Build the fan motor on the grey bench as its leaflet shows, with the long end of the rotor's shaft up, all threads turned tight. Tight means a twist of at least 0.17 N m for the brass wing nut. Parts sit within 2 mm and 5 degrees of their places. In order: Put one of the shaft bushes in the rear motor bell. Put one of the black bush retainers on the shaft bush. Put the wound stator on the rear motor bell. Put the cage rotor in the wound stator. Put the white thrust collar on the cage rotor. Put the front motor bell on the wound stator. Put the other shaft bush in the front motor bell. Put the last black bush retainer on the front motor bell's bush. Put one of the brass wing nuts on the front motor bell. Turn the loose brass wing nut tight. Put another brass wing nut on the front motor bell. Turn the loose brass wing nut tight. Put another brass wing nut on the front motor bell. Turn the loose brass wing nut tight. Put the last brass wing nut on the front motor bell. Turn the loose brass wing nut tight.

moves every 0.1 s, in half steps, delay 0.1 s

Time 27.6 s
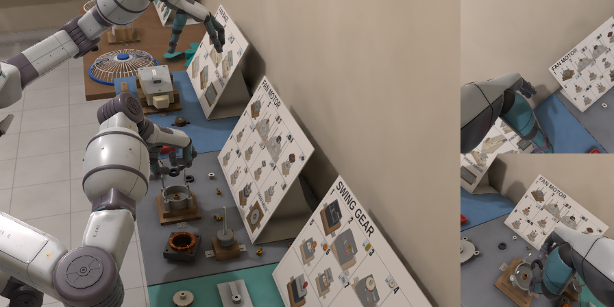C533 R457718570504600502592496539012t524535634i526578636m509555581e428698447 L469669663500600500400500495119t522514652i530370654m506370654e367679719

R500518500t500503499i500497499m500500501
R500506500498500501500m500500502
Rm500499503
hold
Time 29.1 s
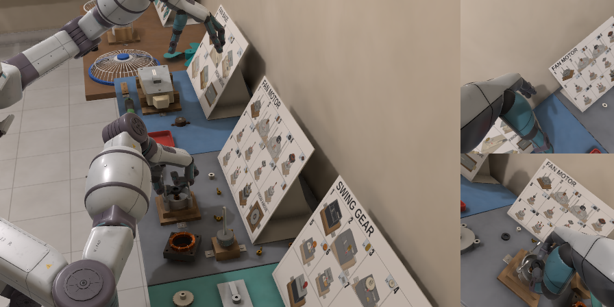C533 R457732570503600501592497539011t524535634i526578636m509554584e426705445 L469669663499600500400499495119t522514652i530370654m506370654e368680719

R500510500
R500504500
hold
hold
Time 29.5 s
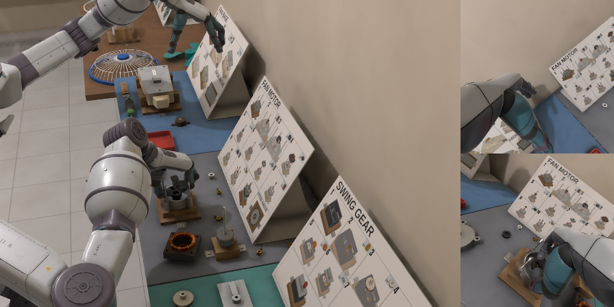C533 R457734570503600501592497539011t524535634i526578636m509554584e426706445 L469669663499600500400499495119t522514652i530370654m506370654e368680719

R500500500
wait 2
Rt500501499i500498499
Rt500499500i500499500
Ri500501500
Rt500499500
Rt500499500i500502500
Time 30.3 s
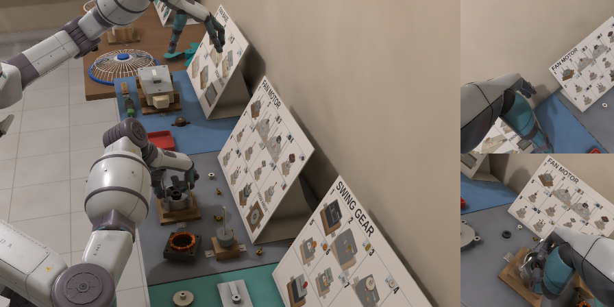C533 R457734570503600501592497539012t524534634i526579636m509554584e426706445 L469669663499600500400499495119t522514652i530370654m506370654e368680719

Rt500498500i500502500
Rt500494501i499506500
Rt500493501i499506500m500500504
Rt500494500i499504499m500500506
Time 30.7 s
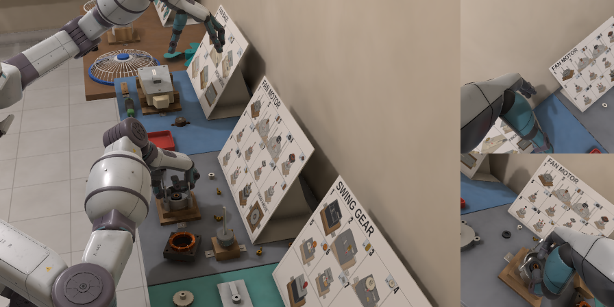C533 R457734570503600501592497539017t524531633i526583636m509554584e426706445 L469669663499600500400499495119t522514652i530370654m506370654e368680719

Rt500495500m500500507
R500494500
R500476500m500500503
R500454500t500500501
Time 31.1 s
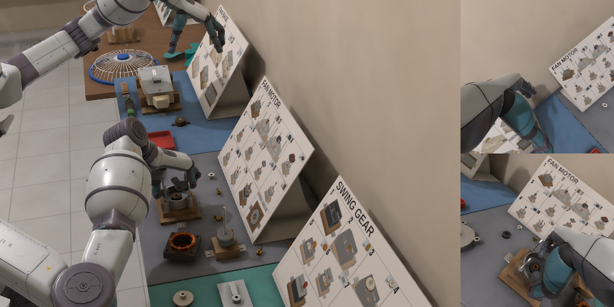C533 R458732570503600501592497539024t524526633i525585635m509554592e426705446 L469669663499600500400499495119t522514652i530370654m506370654e368680719

R500438500t500504500
R500440500t500505500e510464507
R500456500e508468504
R500474500
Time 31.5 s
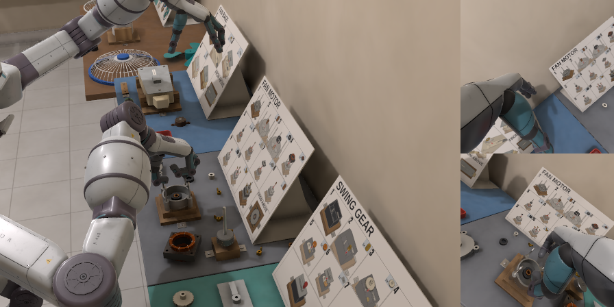C533 R457721570503600501592497539019t524530634i525585635m509554593e428699447 L469669663499600500400499495119t522514652i530370654m506370654e367679719

R500486500
hold
R500498500
hold
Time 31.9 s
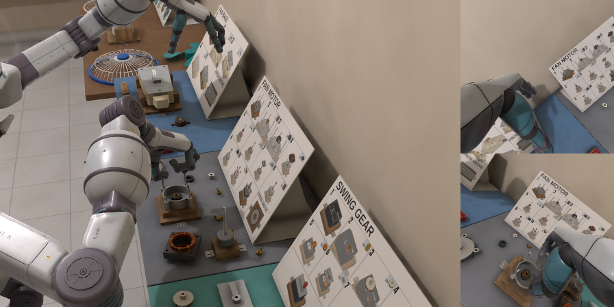C533 R457719570503600501592497539019t524531634i525585635m509554593e429698447 L469669663499600500400499495119t522514652i530370654m506370654e367679719

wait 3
Rt500499501i500502502m499500501
Rt500493509i500511512m499502514
Rt500477518i502527519m498514538
Rt500464517i507537515m499548556
Rt500469510m501571546
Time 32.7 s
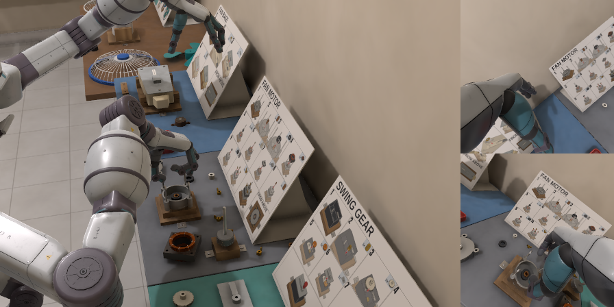C533 R457719570503600501592497539061t524509651i527613654m507568632e429698447 L469669663499600500400499495119t522514652i530370654m506370654e367679719

Rt499479501i506512501m502562522
Rt497491499i503503500m502529503
Rt497494499i502504499m501511499
hold
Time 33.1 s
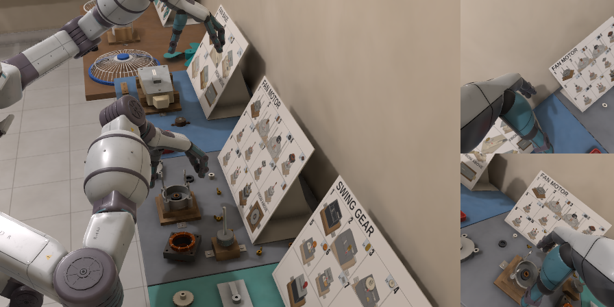C533 R457719570503600501592497539119t522488652i533626655m509627654e429698447 L469669663499600500400499495119t522514652i530370654m506370654e367679719

hold
R502478496
R502458489500498500500t500504501i500498500m500498500
R503452475500488500500t500508502i500494501m500495500
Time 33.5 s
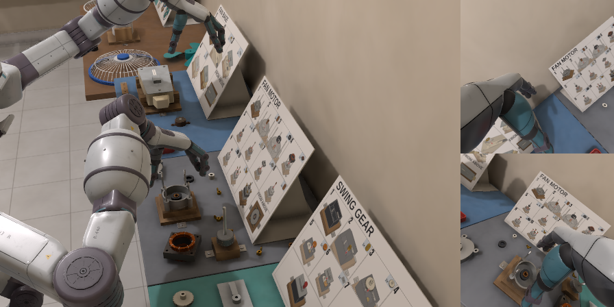C533 R458715569503600501592497539119t521487652i534628654m509630654e429696447 L469669664499600500400499495119t522514652i530370654m506370654e367679719

R505466461500478500500t500511501i500492500m500491500
R510486444500468500500t500510501i500493499m500490500
R510502434500464500500t500501500i500505498m500500501
R511512429500462503500t500508502i500502500m500497500e438506416
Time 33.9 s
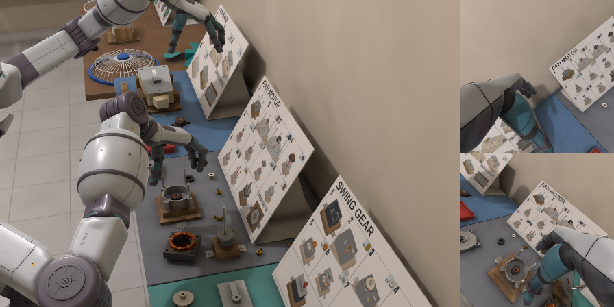C533 R459711559503600501582497557101t521498654i533618655m509620655e421695435 L469669663500600500400499495119t522514652i530370654m506370654e367679719

R510514427500462503500t500495499i500500499m500497500
R510514427500460503500t500497498m500496499
R511516429500460503500t500498499m500497500
R513516427500462503500t500502499i500498500
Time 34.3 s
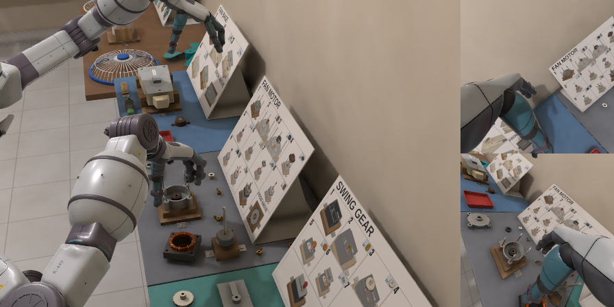C533 R460714547502600501566498575102t521496654i533618654m509618654e412696423 L469669663500600500400500495119t522514652i530370654m506370654e367679719

R511516429498462501500t500503500i500497500m500498500
R511518432498462501500t500511501i500492501m500494500
R509522440500462503500t500501500i501500500m500499500
R508534451500462503500i500502500m500501500
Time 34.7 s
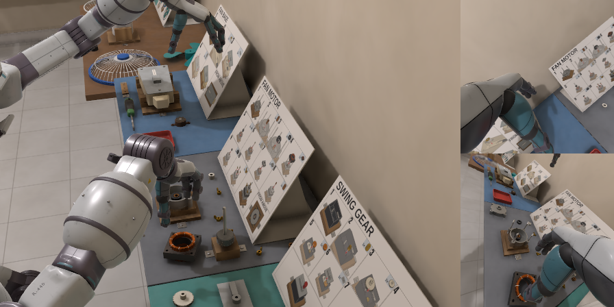C533 R463718531501600501541499591089t522504654i533613655m509613655e400698413 L469669663500600500400500495119t522514652i530370654m506370654e367679719

R506542465498464501500e486512491
R503542480498472501500i500501500
R501532492498480501500
R502520499498488501500
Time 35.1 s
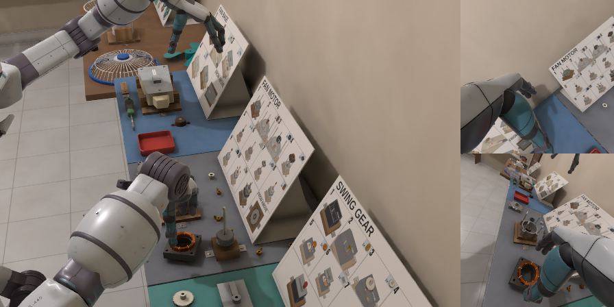C533 R464725526501600501521499598096t521500653i534616655m509616654e398701411 L469669663499600500400499495119t522514652i530370654m506370654e367679719

R500510500498494501500
hold
R500502500
R500500500500500500500
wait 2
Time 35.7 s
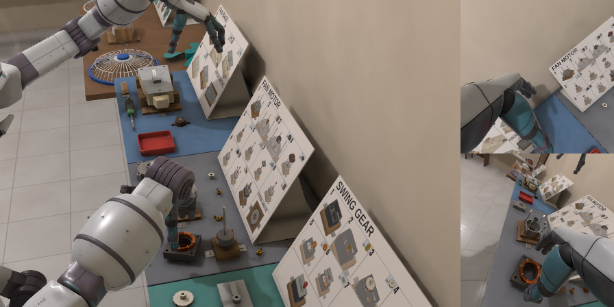C533 R463727526500600500518500598096t521500653i534616655m509616654e398702412 L469669663499600500400499495119t522514652i530370654m506370654e367679719

R500522500
R500542500500498500500
R500556500
R500554500
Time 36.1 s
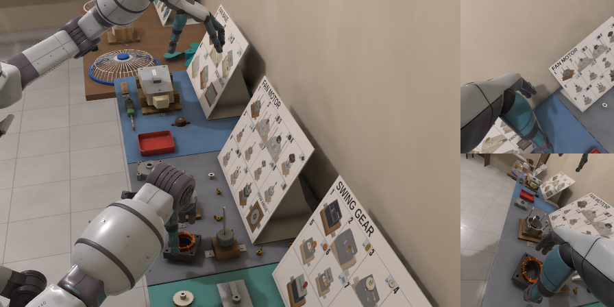C533 R464732526500600500517500598096t521500653i534616655m509616654e398704412 L469669663499600500400499495119t522514652i530370654m506370654e367679719

R500544500
R498532501
R500514500
hold
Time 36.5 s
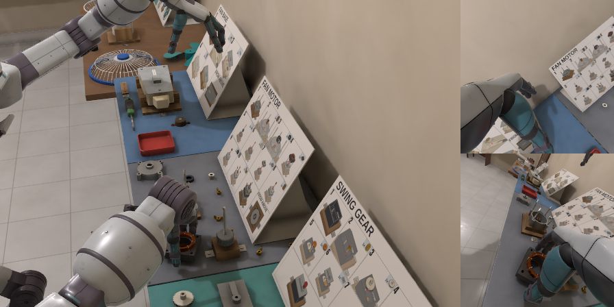C533 R463740526500600500517500598096t521500653i534616655m509616654e396708412 L469669663499600500400499495119t522514652i530370654m506370654e367679719

R500500500
Rt500501500i500498500m500498500
Rt500505500i500495500m500495500
hold
Rt500504500i500495500m500495500
Rt500504500i500495500m500495500
